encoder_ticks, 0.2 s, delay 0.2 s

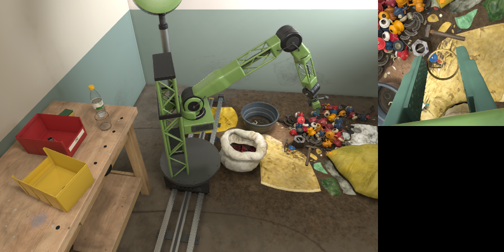R joints 1 56 100 59 0 128, 988 -11 580, 41 0 -91, -12 -99 -6, 37. Torso joints 470. Base. Camera -79 -1438 1948, 5 73 -68, 99 -14 -8
2057,2682,3184,2719,2053,3506,37,470,0,0,2048

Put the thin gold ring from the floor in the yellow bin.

2074,2613,3194,2390,2148,3768,30,470,0,0,2048
